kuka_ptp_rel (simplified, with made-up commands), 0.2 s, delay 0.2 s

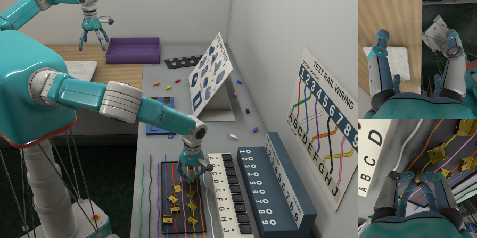R joints 45 110 -83 98 108 -51 -134, 277 -638 33, 0 0 -100, -60 80 0, 22, tips 0 -17 123, 11 0 120, 0 18 123, -11 0 120. L joints 101 43 -68 99 -72 97 -11, 410 87 276, 0 0 -100, 0 -100 0, 126, tips 0 73 123, 73 0 123, 0 -73 123, -73 0 123. Torso joints 492. Base. Camera -362 -1168 870, 60 55 -58, 69 -73 2

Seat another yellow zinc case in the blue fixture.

R: PTP_REL {A1 1.99, A2 -3.06, A3 3.41, A4 5.07, A5 -5.30, A6 -3.30, A7 18.42}
R: GRIP(7.3)
